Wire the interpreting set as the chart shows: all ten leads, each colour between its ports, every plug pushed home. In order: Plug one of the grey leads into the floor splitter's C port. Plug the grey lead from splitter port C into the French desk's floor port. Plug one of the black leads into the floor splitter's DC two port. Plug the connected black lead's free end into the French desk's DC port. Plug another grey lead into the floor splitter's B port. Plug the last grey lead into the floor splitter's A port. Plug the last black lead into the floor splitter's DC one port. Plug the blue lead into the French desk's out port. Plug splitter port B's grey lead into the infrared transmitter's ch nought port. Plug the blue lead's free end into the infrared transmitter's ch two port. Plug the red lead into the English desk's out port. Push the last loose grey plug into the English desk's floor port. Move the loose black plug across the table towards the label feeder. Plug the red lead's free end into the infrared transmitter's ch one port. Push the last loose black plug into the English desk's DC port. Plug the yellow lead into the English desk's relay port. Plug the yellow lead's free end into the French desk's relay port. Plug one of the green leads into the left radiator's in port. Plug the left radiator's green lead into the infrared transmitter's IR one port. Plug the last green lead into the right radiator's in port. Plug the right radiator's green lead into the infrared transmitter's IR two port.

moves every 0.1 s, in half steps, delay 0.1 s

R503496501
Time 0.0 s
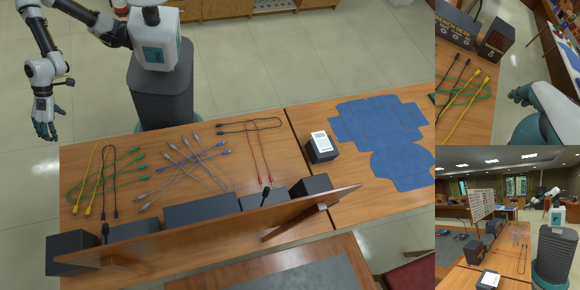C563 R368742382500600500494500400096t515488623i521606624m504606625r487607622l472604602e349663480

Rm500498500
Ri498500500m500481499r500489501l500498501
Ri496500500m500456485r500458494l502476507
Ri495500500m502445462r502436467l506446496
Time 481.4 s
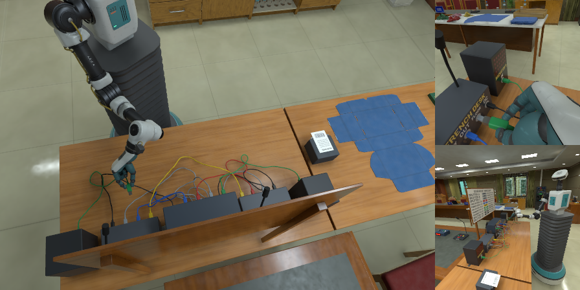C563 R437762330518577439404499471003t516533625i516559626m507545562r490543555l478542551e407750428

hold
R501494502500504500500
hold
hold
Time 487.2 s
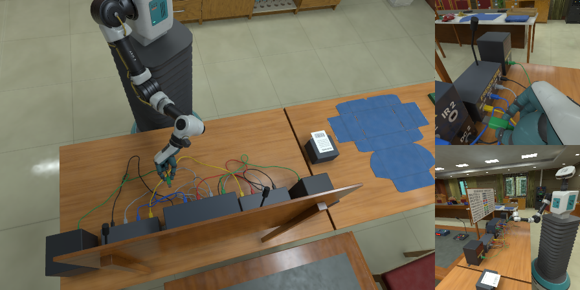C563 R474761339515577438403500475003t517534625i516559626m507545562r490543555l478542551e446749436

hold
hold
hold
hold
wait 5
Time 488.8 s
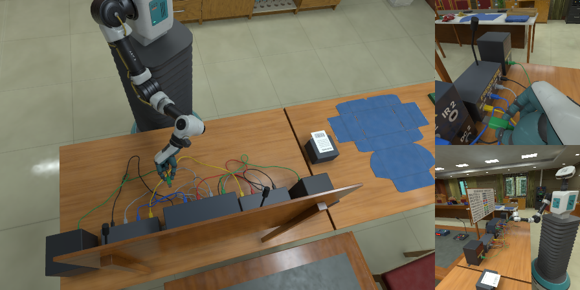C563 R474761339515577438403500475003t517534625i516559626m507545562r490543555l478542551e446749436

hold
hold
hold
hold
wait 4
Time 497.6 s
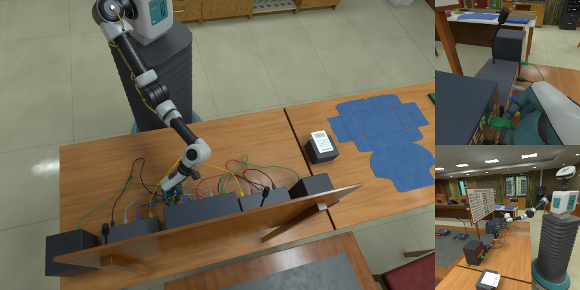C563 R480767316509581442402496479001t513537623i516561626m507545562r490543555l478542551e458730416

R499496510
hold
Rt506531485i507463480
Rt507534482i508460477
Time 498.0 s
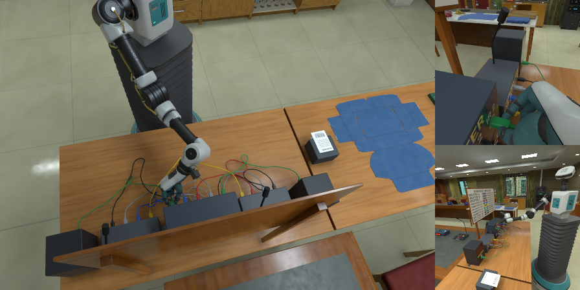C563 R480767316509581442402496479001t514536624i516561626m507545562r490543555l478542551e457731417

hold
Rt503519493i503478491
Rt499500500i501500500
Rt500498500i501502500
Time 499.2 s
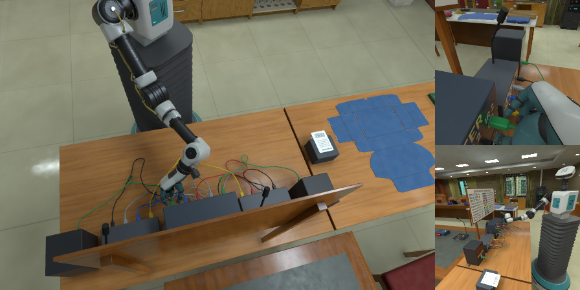C563 R480767317509581442402496479014t515526624i515568625m506543573r490540564l479539558e457731417

Rr500500502
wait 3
R500494504
hold
hold
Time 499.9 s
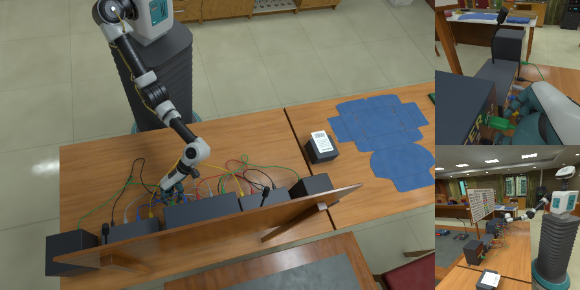C563 R480767317509581442402496479014t515526624i515567625m506544574r490540566l478539559e457732417

hold
R498480513
R495464523
R489450542
R485448561
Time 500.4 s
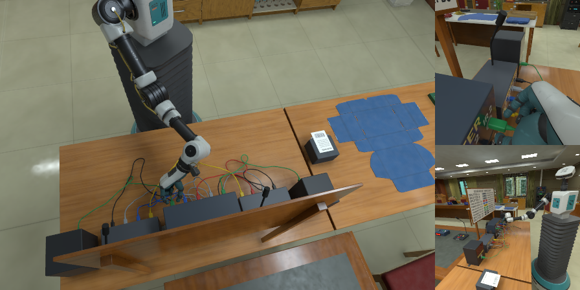C563 R479764319509581442402496479014t515526624i515567625m506544574r490540566l478539559e455735420

R481448581
R478450597
R475456605
R474462607
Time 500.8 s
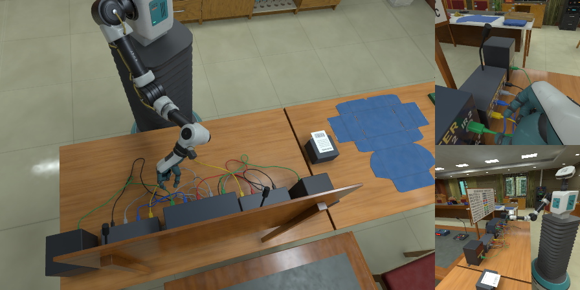C563 R475753337510581442402496478014t515526624i515567625m506544574r490540566l478539559e451744431

R475468600
R476476590
R482484571
R488488552
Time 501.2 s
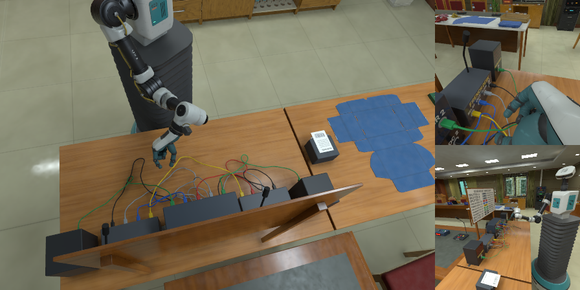C563 R471749352510581442402496478014t515526624i515567625m506544574r490540566l478539559e449750443

R495492528
hold
hold
hold
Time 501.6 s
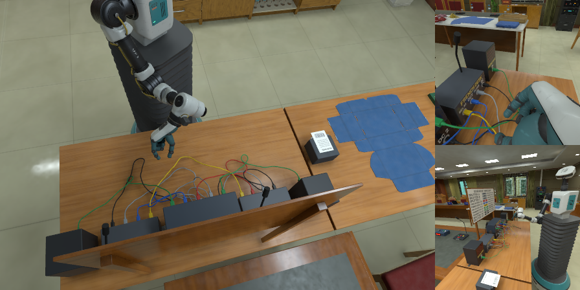C563 R470749357509581442402496479014t515526624i515567625m506544574r490540566l478539559e449751445

hold
R499496503
hold
hold
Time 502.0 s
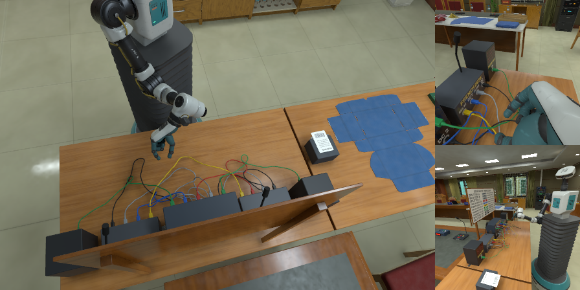C563 R470748357509581442402496479014t515526624i515567625m506544574r490540566l478539559e449751445

hold
hold
hold
hold
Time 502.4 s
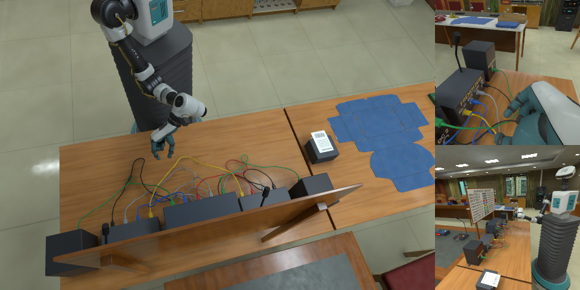C563 R470748357509581442402496479014t515526624i515567625m506544574r490540566l478539559e449751445

done
